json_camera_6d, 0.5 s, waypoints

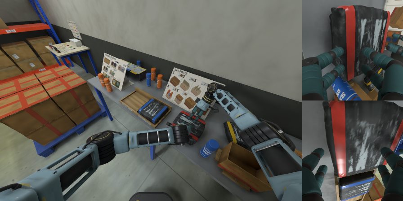R 294 104 692, -34 76 55, -54 32 -78, 99, tips 18 -58 131, 19 57 131, -19 58 131, -19 -58 131. L 202 187 613, 38 23 90, 48 -88 2, 32, tips 19 25 131, 19 -23 130, -19 -23 130, -19 24 130. Base. Head 0 44. Camera 1531, 0 -72 -70
{"right": {"position": [0.294, 0.104, 0.692], "rotation": [0.774, 0.557, -0.301, -0.536, 0.325, -0.779], "gripper": 0.099, "thumb": [0.018, -0.058, 0.131], "index": [0.019, 0.057, 0.131], "middle": [-0.019, 0.058, 0.131], "ring": [-0.019, -0.058, 0.131]}, "left": {"position": [0.202, 0.187, 0.613], "rotation": [-0.790, -0.427, 0.440, 0.483, -0.875, 0.017], "gripper": 0.032, "thumb": [0.019, 0.025, 0.131], "index": [0.019, -0.023, 0.130], "middle": [-0.019, -0.023, 0.130], "ring": [-0.019, 0.024, 0.130]}, "base": [0.000, 0.000, 0.000], "head": [0.001, 0.766]}

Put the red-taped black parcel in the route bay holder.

{"right": {"position": [0.283, 0.136, 0.703], "rotation": [0.775, 0.558, -0.296, -0.535, 0.329, -0.778], "gripper": 0.100, "thumb": [0.018, -0.058, 0.131], "index": [0.019, 0.059, 0.131], "middle": [-0.019, 0.058, 0.131], "ring": [-0.019, -0.058, 0.131]}, "left": {"position": [0.212, 0.200, 0.643], "rotation": [-0.789, -0.427, 0.443, 0.484, -0.875, 0.020], "gripper": 0.042, "thumb": [0.019, 0.029, 0.131], "index": [0.019, -0.029, 0.131], "middle": [-0.019, -0.029, 0.131], "ring": [-0.019, 0.029, 0.131]}, "base": [0.000, 0.000, 0.000], "head": [0.000, 0.767]}
